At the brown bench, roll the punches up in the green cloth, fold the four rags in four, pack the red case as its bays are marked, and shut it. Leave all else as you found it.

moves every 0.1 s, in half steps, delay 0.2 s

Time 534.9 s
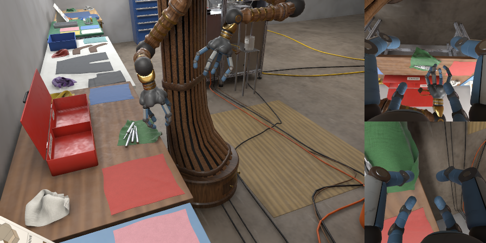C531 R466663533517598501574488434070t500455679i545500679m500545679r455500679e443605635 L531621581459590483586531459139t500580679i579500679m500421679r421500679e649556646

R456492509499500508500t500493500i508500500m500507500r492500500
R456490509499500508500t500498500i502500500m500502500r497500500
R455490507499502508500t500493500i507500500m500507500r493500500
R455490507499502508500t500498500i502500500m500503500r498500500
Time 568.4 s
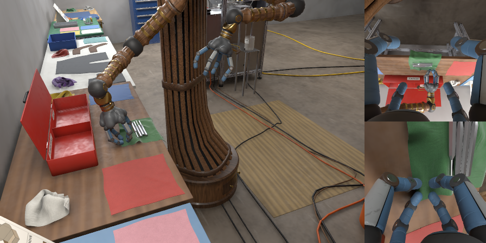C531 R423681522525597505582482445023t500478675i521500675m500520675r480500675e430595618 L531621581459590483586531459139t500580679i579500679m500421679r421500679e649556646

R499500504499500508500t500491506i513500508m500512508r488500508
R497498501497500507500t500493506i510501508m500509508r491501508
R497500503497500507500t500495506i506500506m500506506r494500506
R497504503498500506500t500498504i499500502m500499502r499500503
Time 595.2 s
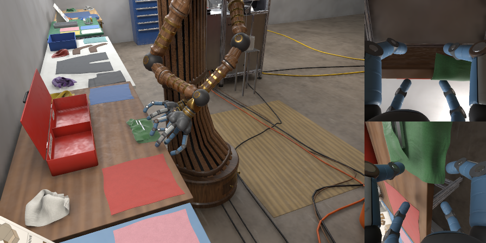C531 R469686518434571475572550452117t500432679i568500679m500568679r432500679e454617617 L447692583410527467543568441105t500563679i563500679m500437679r438500679e578600639

R499488504t500502500i498500500m500498500r502500500 L497488501i500500501m500500501r501500500e505498498
R504486506t500503500i496500500m500496500r504500500 L505484504t500496500i495500500m500505500r505500500e513496499
R504488506t500502500i498500500 L507486503t500498500i498500500m500502500r502500500e513496499
R504490508t500503500i495500500m500495500r505500500 L511490504t500498500i496500499m500504499r504500499e516496497
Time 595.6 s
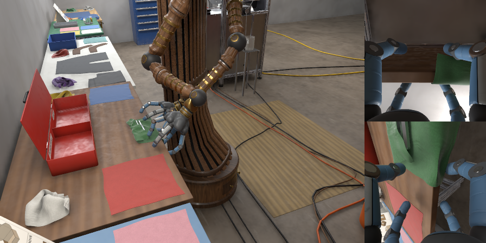C531 R467685517434571475572550452111t500434679i565500679m500565679r435500679e452615617 L443691582410528467543568441105t500563679i562500679m500438679r438500679e574600638

R504490508i498500500m500498500r502500500 L514494507t500494499i491500498m500509498r509500498e518496498
R504488508t500502500i497500500m500497500r503500500 L517494506499500497500t500499500i498500500m500502500r502500500e520496499
R504490508t500507499i491500499m500491499r509500499 L517494506t500496500i495500500m500505500r506500500
R504490508t500504500i496500500m500497500r504500500 L517494506501500498500t500500501i502500501m500498501r497500501
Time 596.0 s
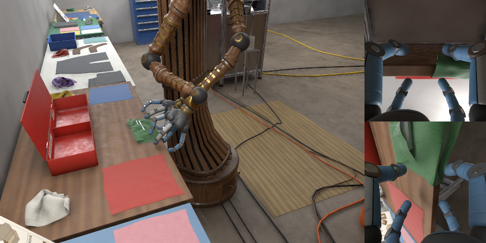C531 R468683518434571475572550452105t500437679i562500679m500562679r438500679e452615617 L445689582410528466543568441096t500559678i557500678m500443678r444500678e579599638

R504490508t500504499i495500499m500495499r505500499 L514494507t500498501i499500501m500501501r500500501
R504492508t500501500i499500500m500499500r501500500 L515492506501500498500t500498500i498500500m500502500r503500500
R503494510t500501500i498500500m500498500r502500500 L513490505501500496500t500495498i492500498m500508498r509500498
R503492510t500505500i492500499m500492499r508500499 L514488503501500496500t500498500i499500500m500501500r501500500
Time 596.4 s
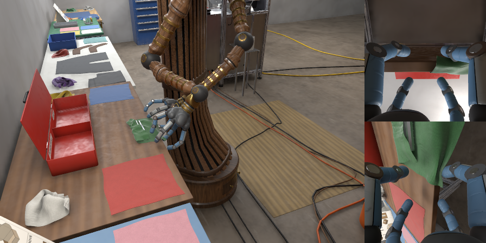C531 R469681520434571475572550452095t500442678i557500678m500557678r443500678e452615618 L449688583411529466544567441091t500556679i555500679m500445679r445500679e584599639

R504492508t500504501i496500501m500497501r503500501 L511488504501502496500t500495499i494500499m500506499r505500499
R504494508t500504501i496500501m500497501r503500501 L514490503501502496500t500500501i500500501m500500501r500500501
R504494508t500504500m500499501r501500501 L511490504501500496500t500499500i499500500m500501500r502500500
Rt500504499i495500499m500495499r506500499 L507492503t500494499i491500498m500509498r509500498
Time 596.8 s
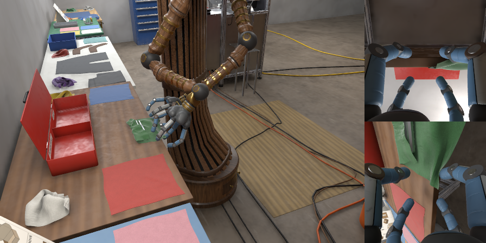C531 R470679521434571475572550452085t500446678i551500678m500551678r449500678e451614618 L452686584411532467546567442083t500552678i551500678m500450678r450500678e589598639

Rt500502500i499500500m500499500r501500500 Lt500499500i499500500m500501500r501500500
Lt500495499i493500499m500507499r507500499
Lt500502501i505500502m500495502r494500502
Lr495500501
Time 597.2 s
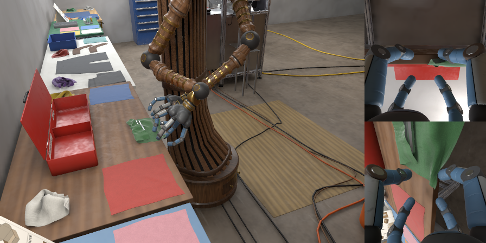C531 R470679522434571475572550452079t500450678i548500679m500549678r452500678e451614619 L454685584412534467547566442073t500548678i545500677m500455677r456500677e592598640

hold
hold
hold
Rt500501500i499500500m500499500r501500500 Li499500500m500501500
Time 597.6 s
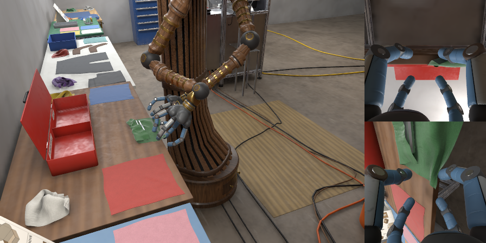C531 R470679522434571475572550452080t500450679i549500679m500550679r450500679e451614619 L454685584412534467547566442079t500550679i549500679m500451679r451500679e592598640

R499498504t500502499i497500499m500498499r502500499 L502496501501500498500t500499499i497500499m500503499r502500499
R500498506t500506498i492500498m500492498r508500498 L504494500501500496500t500495499i492500498m500508498r507500498
R500498506t500504500i496500500m500496500r504500500 L505494498501500496500t500496500i496500500m500504500r504500500
R500496506t500502500i497500500m500497500r503500500 L504494500501500496500t500497501i497500501m500503501
R500496506t500499501i501500501m500501501r499500501 L504492500501500496500t500497501i498500501m500502501r502500501
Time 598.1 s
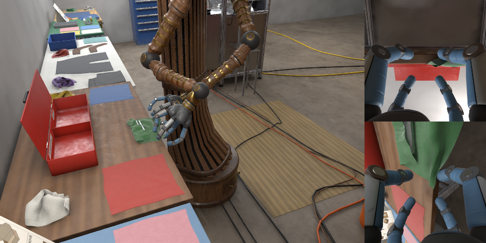C531 R470679522434571475572550452072t500454678i544500678m500545678r455500678e451614619 L454684583412536467548566443072t500547678i545500678m500455678r454500677e593598640

R500498506t500504501i496500501m500497501r503500501 L503492499501500496500t500499500i498500500m500502500r501500500
R500498506t500504501 L503494499t500494498i492500497m500508497r508500498
R500498506t500505500i495500500m500496500r505500500 L504494500501500496500t500495500i495500500m500505500r503500500
R500498506t500505500i496500500m500495500r506500500 L504494500r503500501
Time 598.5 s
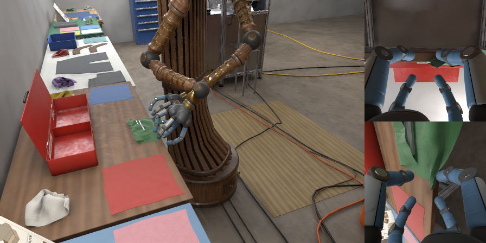C531 R470678523434571475572550452068t500456679i543500679m500544679r456500679e451614619 L455683583413538468550565443066t500544679i542500679m500458679r456500678e595598640

R500498506t500503499i496500499m500496499r504500499 L504492500501500496500t500497501i498500501m500502501r502500501
R500498506t500506498i490500497m500491497r509500497 L503494499t500496500i496500500m500504500r504500500
R500498506t500504500i495500500m500496500r504500500 L501494496501500496500t500495500i495500500m500504500r505500500
R500498506t500503501i497500501m500497501r503500501 L501496496500500494500t500495500i496500500m500504500
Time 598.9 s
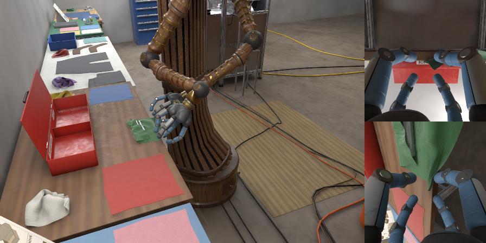C531 R470678524434571475572550452057t500462679i537500679m500539678r462500679e450614620 L456682582414541468552565444055t500538679i537500679m500463679r461500679e597598641

R498500506501500498500t500503501i498500501m500497501r502500501 L501496498t500495500i496500500m500504500r504500500
R499500508t500504500i496500500r504500500 L501496498501500496500t500495500i495500500m500504500r504500500
Rt500505500i495500500m500495500r505500500 L501494496502500494500t500495500m500504500r507500500
R500498506t500505500i495500500r504500500 L500494496t500495500i495500500m500504500r504500500
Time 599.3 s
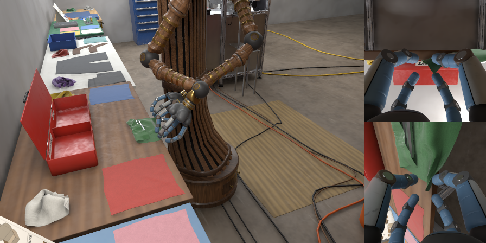C531 R470679525434571475572550452047t500467679i532500679m500534679r467500679e450613621 L457682581416544468554563444044t500532679i532500679m500468679r466500679e598600643

R500498506t500505500i495500500m500494500r504500500 L501496496501500496500t500495500i495500500m500505500r505500500
R500500506499500497500t500505500i495500500r505500500 L501496496501500496500t500495500i495500500m500505500r505500500
R500500506t500505500i495500500m500495500 L501494498501500496500t500495500i495500500m500505500
Rt500505500i495500500m500495500r505500500 L500496500501500496500t500496500i495500500m500505500r505500500
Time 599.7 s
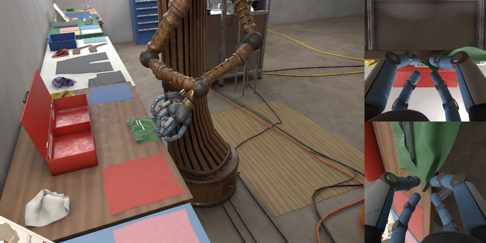C531 R470679526435571475572550452035t500473679i526500679m500528679r472500679e450613621 L457681579417547469556562445033t500525679i526500679m500473679r471500679e598600643

R498498506501500498500t500505500i495500500m500495500r505500500 L500500500t500495500i495500500m500505500r505500500
R498500506t500505500i495500500m500495500r505500500 L499500497501500498500i495500500m500505500r505500500
Rt500505500i495500500m500495500r505500500 L501500498t500496500i495500500m500505500r505500500
R500500504m500495500r505500500 L501500498501500498500t500497500i496500500m500505500r505500500
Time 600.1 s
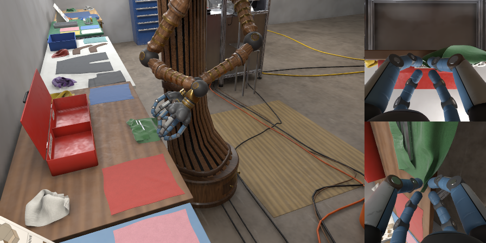C531 R470679526436572475573549452025t500479679i521500679m500523679r477500679e449612622 L457681579418549470557562446023t500520679i521500679m500478679r476500679e598601644

R500500506501500498500t500504500i495500500m500495500r505500500 L501500498500500496500t500498499i497500499m500503499r503500499
Rt500501499i498500499 Lt500494497i491500496m500508496r508500496
R500498506501502498500t500505497i491500495m500493496r508500496 L500500500501500498500t500496500i495500500m500505500r505500500
Rt500510495i485500492m500486492r514500492 Lm500503501r503500501e496500499
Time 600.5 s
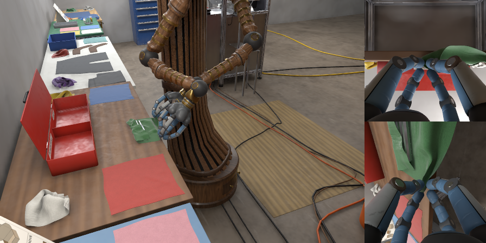C531 R470679527436573476573548452013t500485679i516500680m500517679r483500679e449612623 L458681577419551470559560446012t500516678i516500679m500484678r482500678e597600643

R500500504501500498500t500512494i483500490m500484490r517500490 L501500498501500498500t500498501i497500501m500502501r502500501
Rr513500492 L502500501501500496500t500495500i495500500m500505500r505500500
R498500506 L503498499t500495500i494500500m500505500
L500500500t500494500i492500501m500506500r506500500
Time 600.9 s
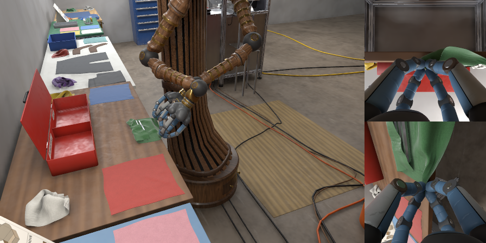C531 R470679528437574477574548452002t500489677i511501677m500511676r490499675e449612623 L458681577420552470559560446005t500513679i512500680m500487679r486500679e597601644

Lt500492498i490500499m500509500r508500499
Lt500490499m500510499r510500500
Lm501511497r511500498
Lt500489494i485501493m501515494r514500493
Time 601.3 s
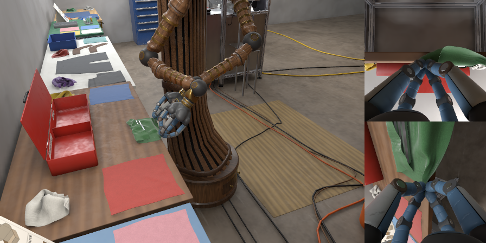C531 R470680528437574476574547452002t500489677i511501677m500511676r490499675e448612624 L458681576420553471560560447002t500511682i511500684m499488683r488500682e597601643

Lt500484490i476501488m500523488r522500488
R501498503 L500498504t500480488i470501484m500530484r528500484
hold
hold
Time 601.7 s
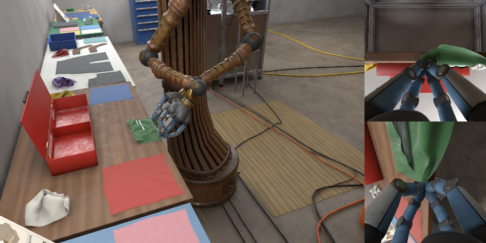C531 R470680528437574477574548452002t500489677i511501677m500511676r490499675e448612624 L458681576420553470560560447000t500509682i510499684m499490684r489500683e597601644

hold
hold
hold
L501498503
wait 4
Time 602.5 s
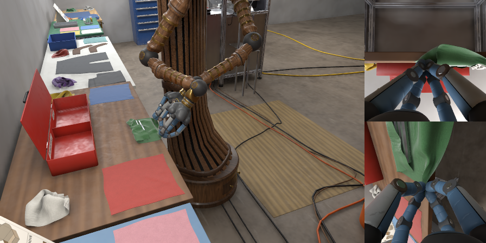C531 R470680528437574477574548452002t500489677i511501677m500511676r490499675e449612624 L458681577420553470560560447000t500510683i509500683m499491683r489501684e597601644

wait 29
L500500504
L502500505t500482490i476500487m501523488r524499487
L504500508499500502500t500493495i492500496m501509495r508499495
Lt500495496i495500495m501504495r504499496
L502498505499500502500t500504498i502500495m501498497r499499495
L504498506499500502500t500496496i496500495m501503495r505499495
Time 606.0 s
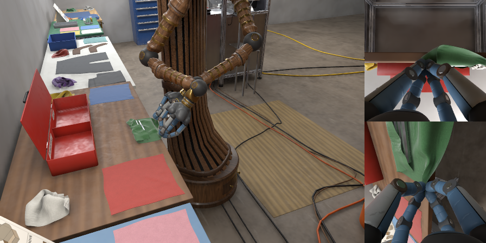C531 R470680528437574477574547452002t500489677i511501677m500511676r490499675e449612624 L459682577420552470559560447000t500511682i511501684m499491683r488501684e598601644

L504500508499500502500t500501498i501500497m501495499r500499497
L504500508499500502500t500499499i498500498m500500498r502499498
L504500508497500501500t500505499i503500498m500496498r497500498
L502500505497500501500t500501499i500500499m500500498r501500499
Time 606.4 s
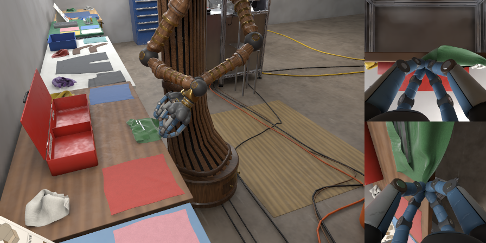C531 R470680528437574477574548452002t500489677i511501677m500511676r490499675e449612624 L459682578419551470558561446004t500512680i513500680m500487681r487500680e599601644

L502502505499500502500t500506499i505500499m500495499r495500499
L505502504t500502500i502500500m500498500r498500500
L505502504499500502500t500507500i507500500m500492500r492500500
L505502504t500503500i503500500m500497500r497500500
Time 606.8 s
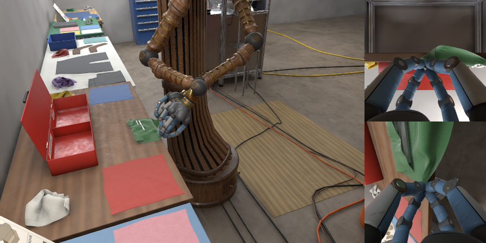C531 R470680528437574476574547452002t500489677i511501677m500511676r490499675e449612624 L460682579419550470558561446011t500516678i515500679m500485679r485500679e600601645

L503502503499500502500t500507500i508500500m500492500r492500500
L503504503t500502500i503500500m500497500r497500500
L505504504499500502500t500507500i508500500m500492500r493500500
L505502504t500503500i503500500m500497500r497500500
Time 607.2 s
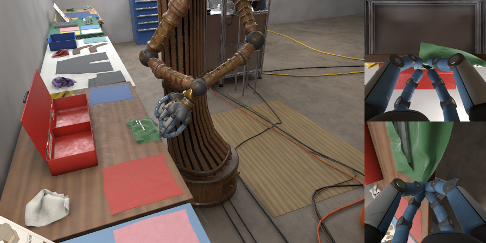C531 R470680528437574477574548452002t500489677i511501677m500511676r490499675e449612624 L461683579418549469557562446023t500522679i521500679m500479678r479500678e600599643

L505502504t500507500i508500500m500492500r492500500
L506502502499500502500t500503500i503500500m500497500r497500500
L506502502t500507500i508500500m500492500r492500500
L503504503t500503500i503500500m500497500r497500500
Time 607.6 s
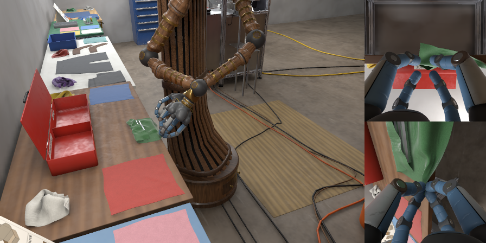C531 R470680528437574477574548452002t500489677i511501677m500511676r490499675e449612624 L462684579418548469557562446033t500527679i526500679m500474678r474500678e600597641

L502504505t500507500i508500500m500492500r492500500
R501498503 L505502504499500502500t500503500i503500500m500497500r497500500
L505502504t500507500i508500500m500492500r492500500
L503502503499500502500t500503500i503500500m500497500r497500500
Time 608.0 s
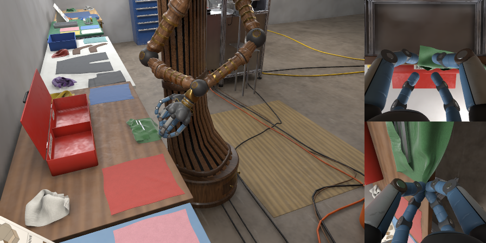C531 R470680528437574477574548452002t500489677i511501677m500511676r490499675e449612624 L463685579417547469556563446049t500534679i534500678m500466678r466500678e600595639

L503504503t500507500i508500500m500492500r492500500
L506502502497500501500t500509500i509500500m500491500r491500500
L503500503
hold
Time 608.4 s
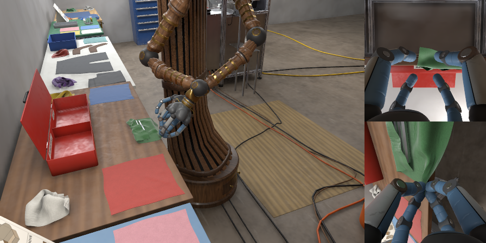C531 R470680528437574477574548452002t500489677i511501677m500511676r490499675e449612624 L464685579417546469555563445062t500541679i541500678m500459678r459500678e600592637

hold
hold
L499506497499500502500t500503500i503500500m500497500r497500500
L500510489498500506500i504500500m500496500r496500500
L499510485497500507500t500504500i505500500m500495500r495500500
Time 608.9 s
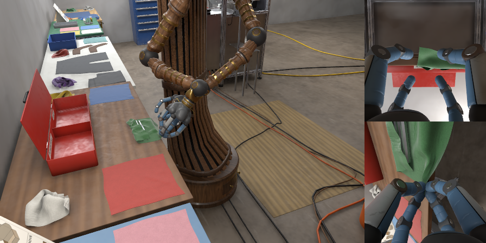C531 R470679528437574477574548452002t500489677i511501677m500511676r490499675e449612624 L465686579417545469555563445074t500547679i547500679m500453678r453500678e600592637

L499510487497500507500
L498510489498500506500t500504500i504500500m500496500r496500500
L500510487498500506500
L500510487495500507500t500505500i505500500m500495500r495500500
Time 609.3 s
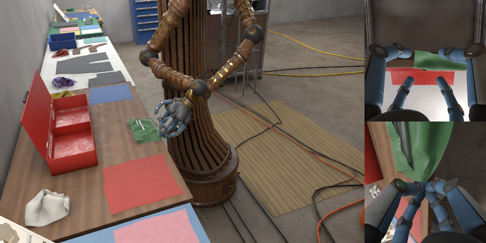C531 R470680528437574477574548452002t500489677i511501677m500511676r490499675e449612624 L465688576414540468551565444083t500551679i552500679m500448678r449500678e594588631

L500512487495500507500t500503500i503500500m500497500r497500500
L499512487498500506500t500505500i505500500m500495500r495500500
L497510486498500506500
L486506491
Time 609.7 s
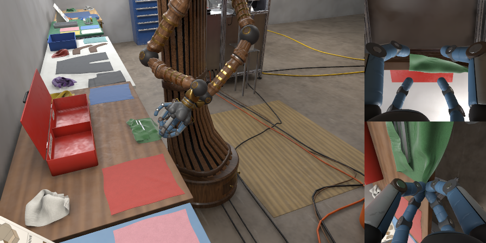C531 R471679528437574476574548452002t500489677i511501677m500511676r490499675e449612624 L464690573412535468548566442093t500556679i556500679m500444679r444500679e587588630

L478500492499498502500e474514507
L473498492499498502500e473514509
L472500494
L471498491
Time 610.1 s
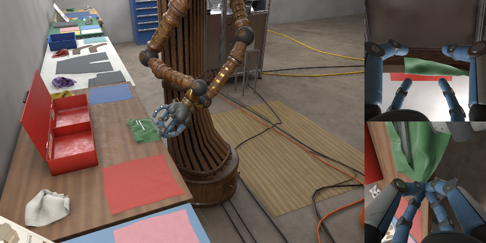C531 R470680528437574477574548452002t500489677i511501677m500511676r490499675e449612624 L462692570411532467546567442099t500560679i559500679m500441679r441500679e581590631

L471498491
L471500491
L475498493499500502500i499500500r501500500
L486492497i500501500r500500501
